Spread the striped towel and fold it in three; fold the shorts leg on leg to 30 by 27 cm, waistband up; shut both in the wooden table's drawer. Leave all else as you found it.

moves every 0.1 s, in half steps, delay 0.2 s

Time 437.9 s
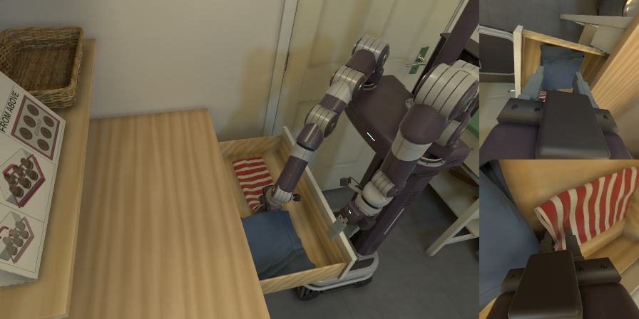C546 R547768448489588546479452585026e579661454 L590707376470595490411469468059e608582382

R502490498488500498503
R504488494488500496500
R504484488488500496500
R504484486488500498500
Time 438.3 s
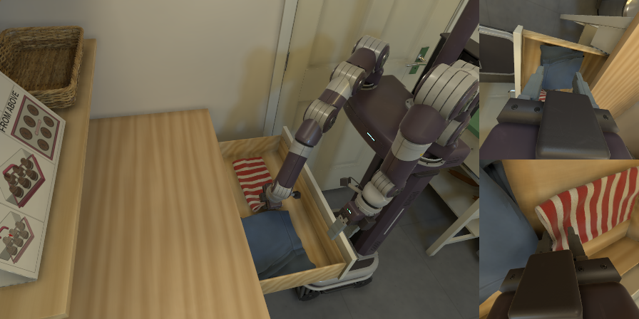C546 R547766448489591540478459588034e577655453 L590707376470595490411469468059e608583382

R504482486488500498504
R506480488490500496500
R506478488492500496500
R504478490492500498500
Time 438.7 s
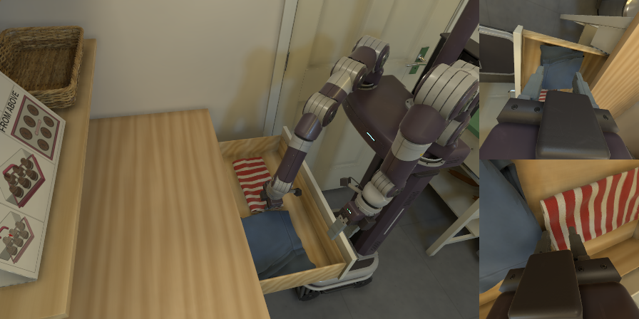C546 R548764445491594532477467592038e575649453 L590707376470595490411469468059e608582382

R504476492492500498500
R502472494492500498500
R502468498492500498503
R502462502492502498500
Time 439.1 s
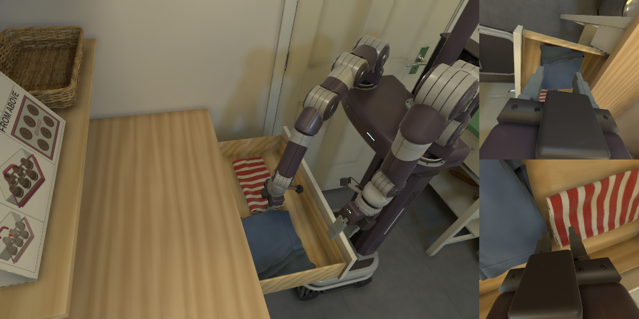C546 R549759442493596526476473593038e574642452 L590707376470595490411469468059e608582382

R504456506494502496500
R504450508494500496500
R504446510494500498500
R504440514494500498500
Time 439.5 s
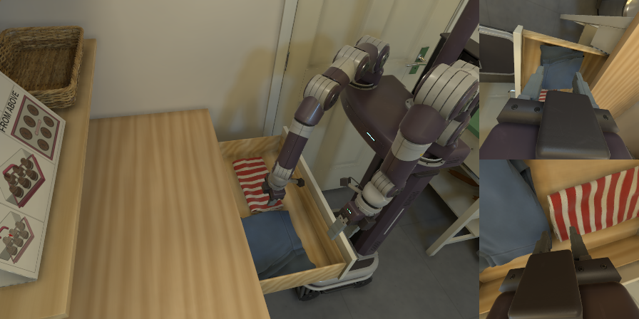C546 R549751442495598521477479595041e572632453 L590707376470595490411469468059e608582382

R504438518496500498500
R504440518496500498500
R504444518496500498500
R502456516
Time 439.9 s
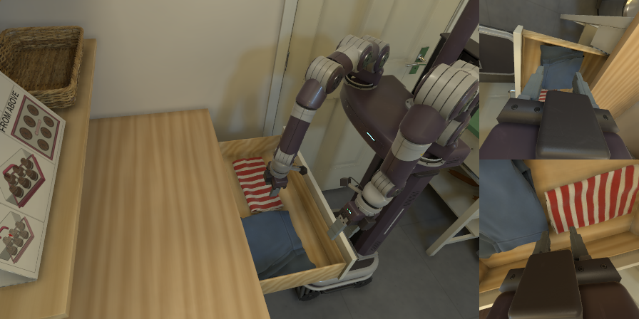C546 R549739444495599516476483596041e571618455 L590707376470595490411469468059e608583382

R502468512498500498500
R502482508
hold
R502498502
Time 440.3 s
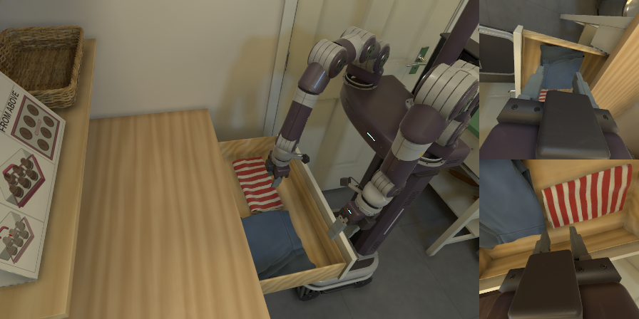C546 R550730447496599513476486596041e571609458 L590707376470595490411469468059e608583382

hold
hold
hold
B496500500
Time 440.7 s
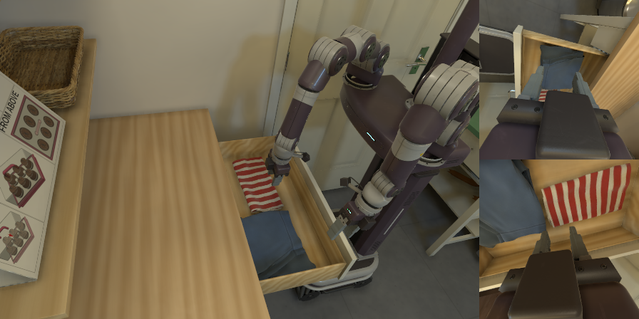C546 R550729447497599513476486596041e571608459 L590707376470595490411469468059e608582382

B483500500
B468500500
B459501500
B460501500
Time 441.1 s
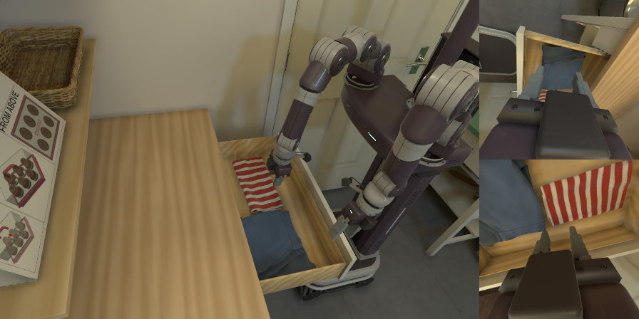C546 R553730448498599514476486596041e574608459 L593707376471595490410469468059e611582383

B471500500
hold
hold
hold
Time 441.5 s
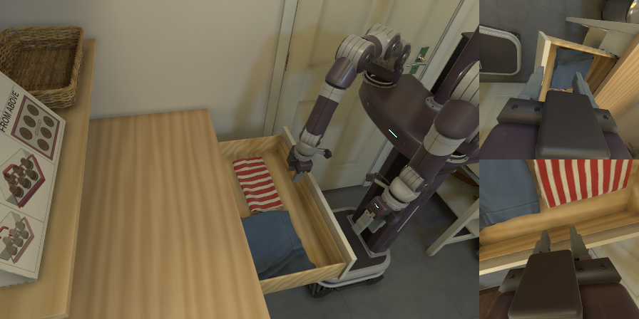C546 R570728452496599513476486596041e589608463 L610706381469595489411468468059e625582387

hold
hold
hold
hold
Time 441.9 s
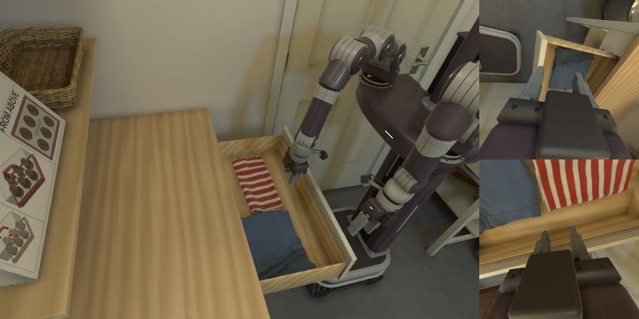C546 R567730451497599513476486596041e589608463 L606707380471595490411469468059e625583387

hold
R496496514500498500500 L498502514
R498488528 L502506528500502500493
R498480544502496502500 L504510544500504498500
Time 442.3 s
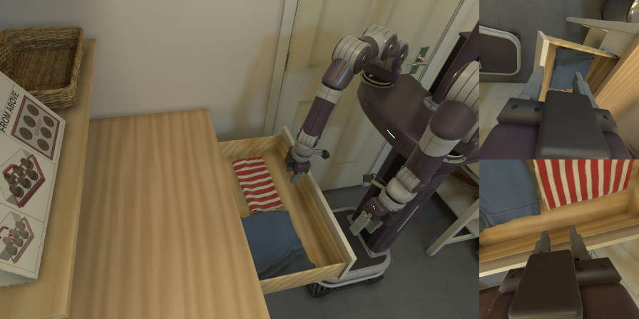C546 R568729452497599513476486596041e589608463 L607707380470595489411469468059e626583387

R494476556504492502504 L504514558500504498491
R492472568504490500500 L504516568500504498500
R490468574504490500500 L503520576500506498492
R492468574504492502500 L501524578502506498500
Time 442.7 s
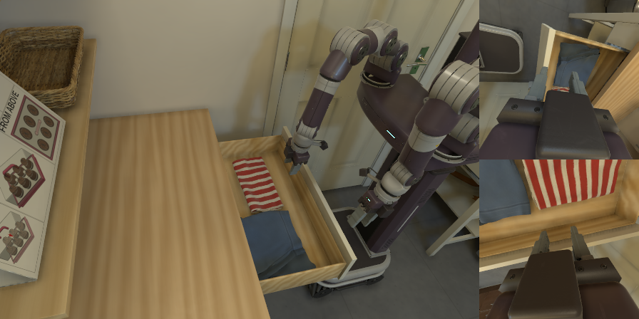C546 R566725461495599515471485595045e588603467 L608710390471595490410470470045e621585391

R492470572506492502504 L501524576502506498493
R494472570506490502500 L500524572502506500500
R494472568506490502500 L498524570500506500493
R496472564506490502500 L496524570500504498500
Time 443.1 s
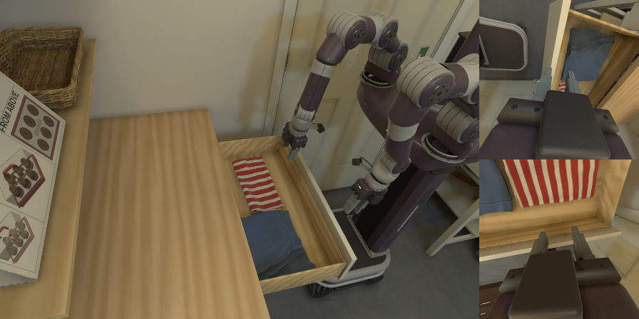C546 R565719476494598517465482592049e585596477 L608715406473596492408472474030e611591404

R496472562504490502505 L494526570502504498495
R498472562504490502500 L492526570
R500474560504492502500 L492526570502502502495
R502474560506492502500 L492526570
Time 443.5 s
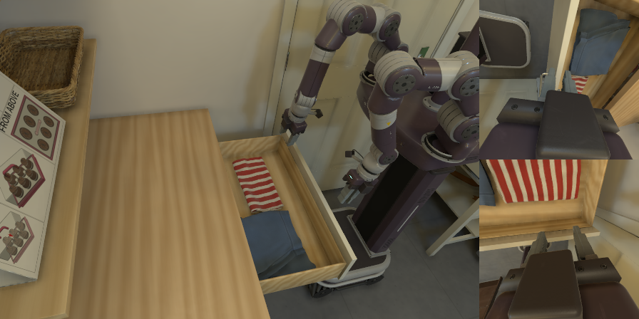C546 R564713490491598518458480589054e585590486 L607721421474596493407473476018e605598423

R502474558506490502505 L492528570502500500496
R500476550504490502500 L492528562
R500480544504492502500 L492528554
R500486534504492502500 L492530540
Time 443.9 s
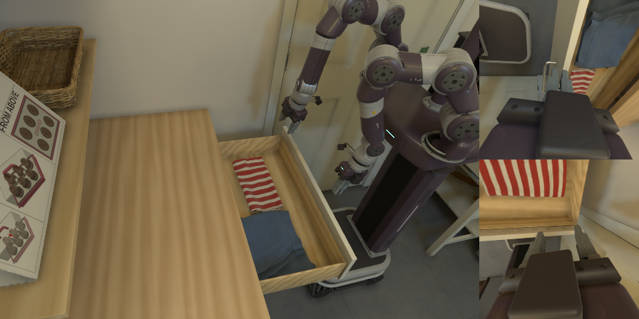C546 R564708502488597520452477585059e587585495 L605727436474596493407473476008e605604443

R498490526504492502500 L494532530500500502500
R496492522 L494532522
R496492518502498500500 L494532518500502502493
R498494516502498502500 L492534514500502504500
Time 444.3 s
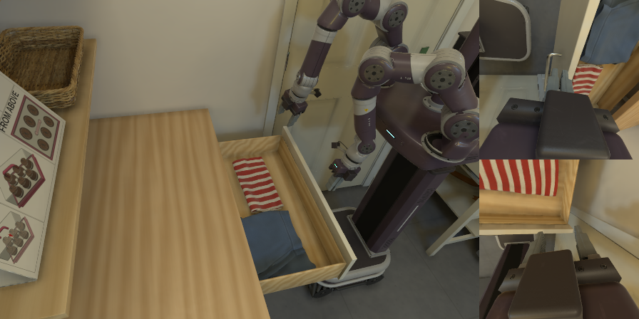C546 R563705509486597521448475581059e589582501 L603734444473596492407472476008e606610454

R500496514502498502500 L492534510
R500496510502498502500 L494532508
R500496506502498500500 L496528504500500502500
R500496502502498500500 L496520500
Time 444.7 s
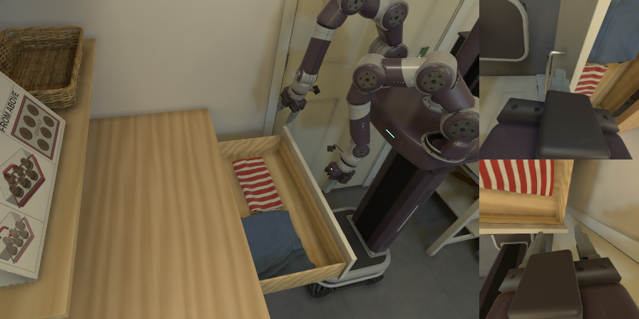C546 R562705512485596522447473580059e589582503 L601741447471596492407470477000e606618458

L498514498
L500506500
L502502500
hold
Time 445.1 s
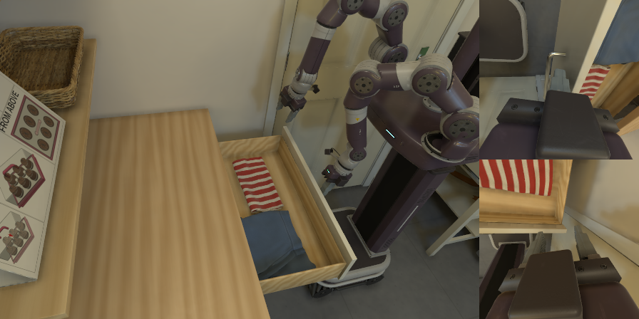C546 R562704513485596523446473580059e589581504 L600746447471595492407470477000e605623458

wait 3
R504498498
R504498496
hold
hold
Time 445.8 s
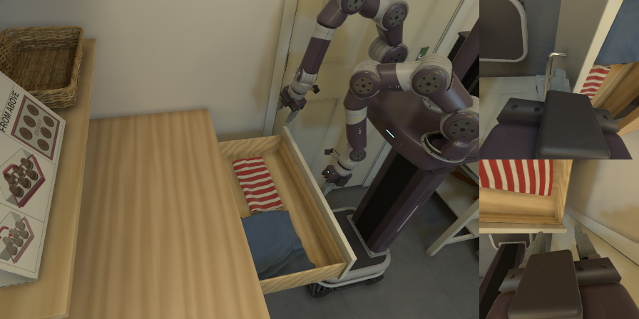C546 R562704513485596523446473580059e589581504 L600746447471595492407470477000e605623458

hold
L500498498500500502500
L498498498
L496498496500500504500
L492498496
L488498494500498504500
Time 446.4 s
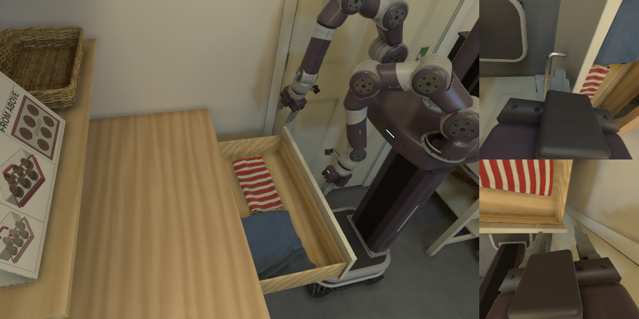C546 R562704513485596523446473580059e589581503 L600746447470595492408469477000e605623458

L486498494500498506500
L482498492498500508500
L476498490496500510500
L470498488496500512500
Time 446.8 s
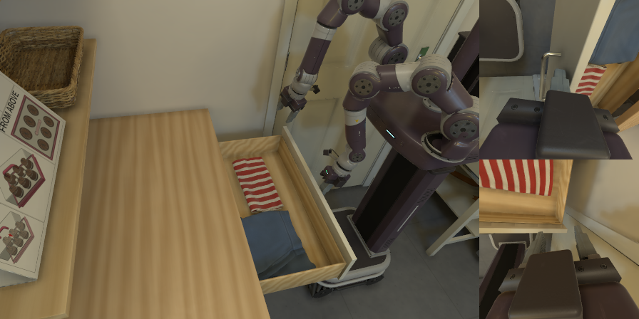C546 R562704513485596523446473580059e589581503 L598746446467594492409466476000e605624457

L466498488496500514500
L462498488496498516500
L460498486496498518500
L458498486496498518500
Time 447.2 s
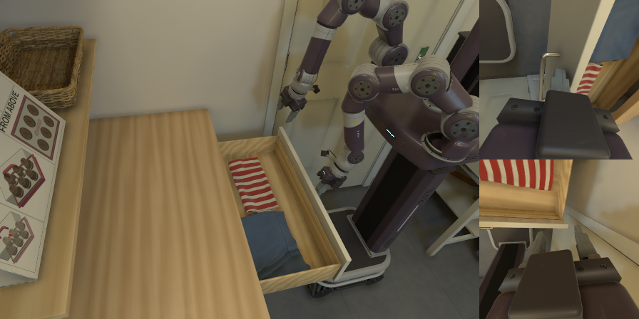C546 R562704513485596523446473580059e589581503 L592746445460591490411459478000e604625456

L456498486496500516500
L454498486496500516500
L454498486496500516500
L454498484496498516500
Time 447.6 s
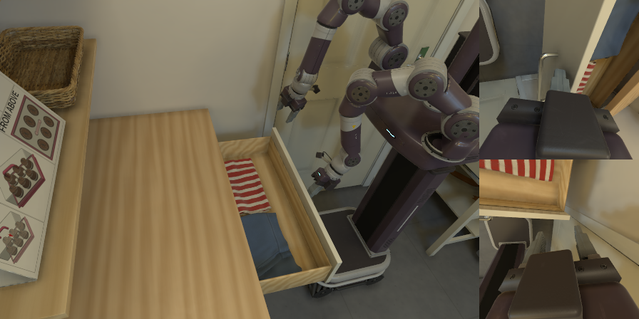C546 R562704513485596523446473580059e589581503 L584746443450586488417449479000e603628454

L454498486496498516500
L452498484496500516500
L450498484496500516500
L450498484496498516500
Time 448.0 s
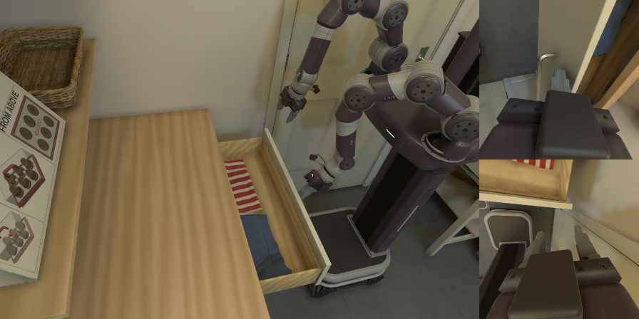C546 R562704513485596523446473580059e589581503 L574746440442580485423440480000e601632451

L450498484496498514500
L448496484496500514500
L448496484496500516500
L450496484496500516500
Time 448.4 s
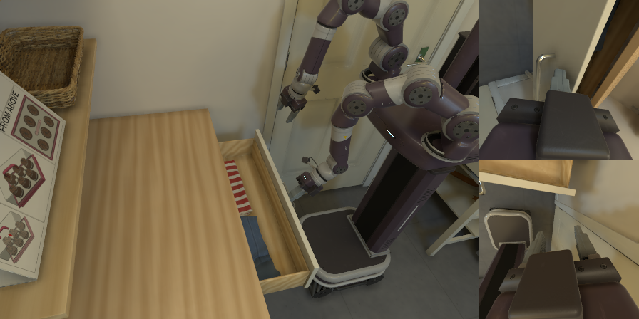C546 R562704513485596523446473580059e589581503 L564746437434573483429432482000e599635448

L450496484496498516500
L450496486496498516500
L450496486498500516500
L452496486498500514500
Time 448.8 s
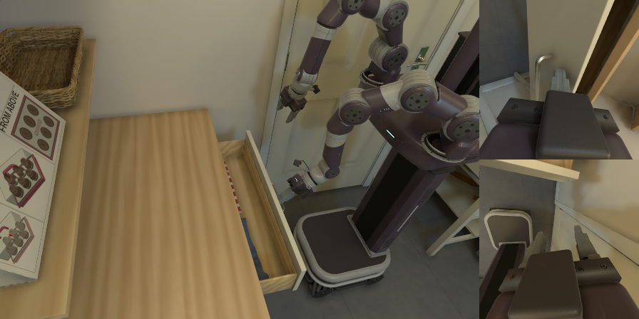C546 R562704513485596523446473580059e589581503 L553746435427565481437424484000e598640445

L454496486498500512500
L456496488498500510500
L456496488498500510500
L456498488498500510500
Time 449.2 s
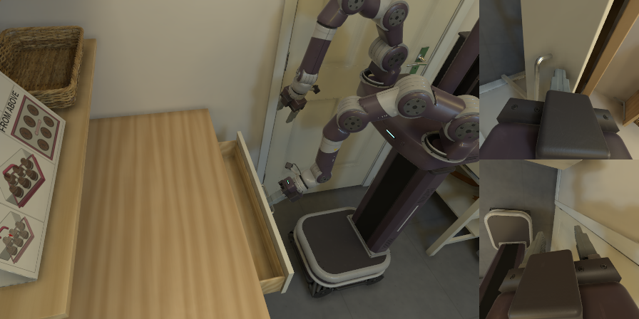C546 R562704513485596523446473580059e589581503 L543746432421558480444418485000e597645441

L456498488498500510500
R502500500 L460498488498500510500
L462498488498500510500
L464496490496500510500
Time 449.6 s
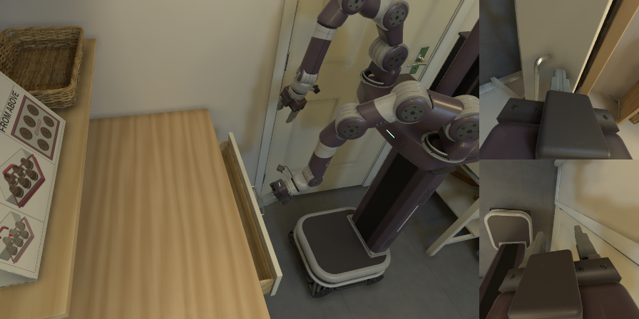C546 R562704513485596523446473580059e589581503 L533746429417552479450415487000e596649438

L466496490498498508500
L468496492498500508500
L472496492
L474496492500500504500
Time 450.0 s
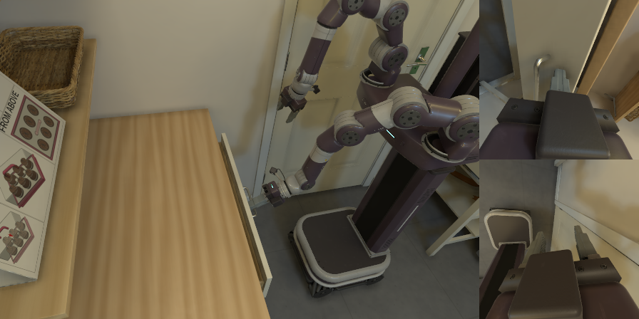C546 R562704513485596523446473580059e589581503 L525746427414546478455411488000e596654436

L476496492500500504500
L478496494
L482496494500500504500
L488496496
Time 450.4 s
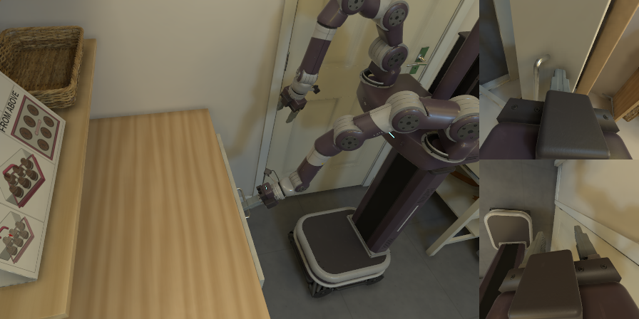C546 R562704513485596523446473580059e589581503 L519746426413544478458410489000e597657435

L492496498
L494496498500498502500
hold
hold
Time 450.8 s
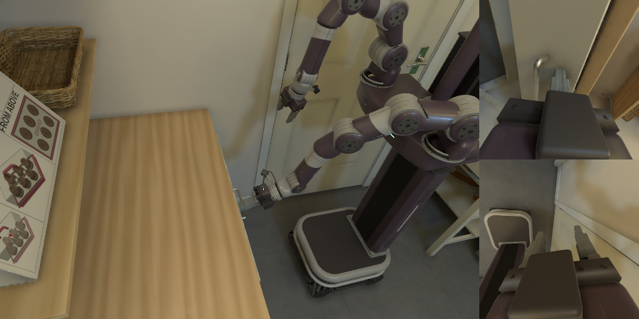C546 R562704513485596523446473580059e589581503 L517746425412543478459410489000e597659434

hold
hold
L494496498
L490496496
L488496496
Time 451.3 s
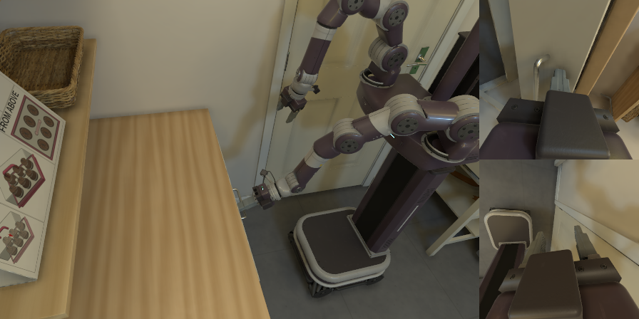C546 R562704513485596523446473580059e589581503 L516746425412542478459409489000e597659434

L490496496
L488496496500500502500
L488496496
L488496496
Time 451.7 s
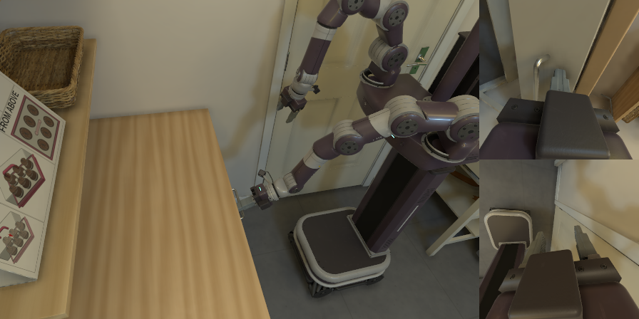C546 R562704513485596523446473580059e589581503 L514746425412542478459409489000e597660433

L490496496
L490496496
L492496498
L492496498
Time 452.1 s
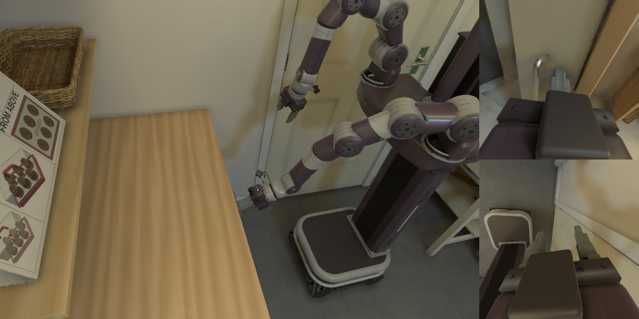C546 R562704513485596523446473580059e589581503 L512746424412542478459409489000e597662433

L492496498
L492496498
L494496498
L494496498
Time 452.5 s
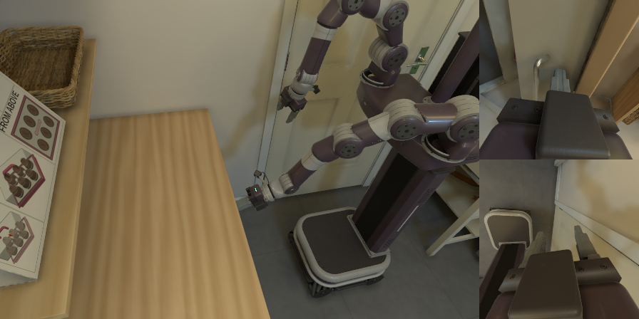C546 R562704513485596523446473580059e589581503 L510746423412542478459409489000e597663432

L494496498
L492496498
L490496496
L500498500500500500500
